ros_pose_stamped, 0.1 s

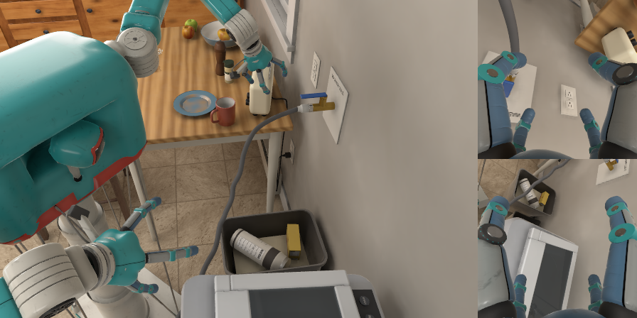R 430 -59 1194, -9 75 -65, 92 32 23, 126, tips 0 -73 123, 72 0 123, 0 72 123, -72 0 123. L 207 616 1096, 14 44 -89, -84 -42 -34, 92, tips 0 53 123, 53 0 123, 0 -52 123, -53 0 123. Camera 765 -259 1740, -44 57 -69, 80 60 -1
right_pose: {position: {x: 0.4304, y: -0.0594, z: 1.1942}, orientation: {x: -0.488, y: -0.766, z: -0.322, w: 0.267}}
right_gripper: {position: 0.1261}
right_thumb: {thumb_x: 0.0000, thumb_y: -0.0725, thumb_z: 0.1232}
right_index: {index_x: 0.0724, index_y: 0.0000, index_z: 0.1233}
right_middle: {middle_x: 0.0000, middle_y: 0.0724, middle_z: 0.1233}
right_ring: {ring_x: -0.0724, ring_y: 0.0000, ring_z: 0.1233}
left_pose: {position: {x: 0.2068, y: 0.6164, z: 1.0963}, orientation: {x: -0.841, y: 0.486, z: 0.051, w: 0.232}}
left_gripper: {position: 0.0920}
left_thumb: {thumb_x: 0.0000, thumb_y: 0.0529, thumb_z: 0.1232}
left_index: {index_x: 0.0528, index_y: 0.0000, index_z: 0.1233}
left_middle: {middle_x: 0.0000, middle_y: -0.0525, middle_z: 0.1232}
left_ring: {ring_x: -0.0527, ring_y: 0.0000, ring_z: 0.1229}

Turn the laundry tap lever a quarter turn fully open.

finished: true
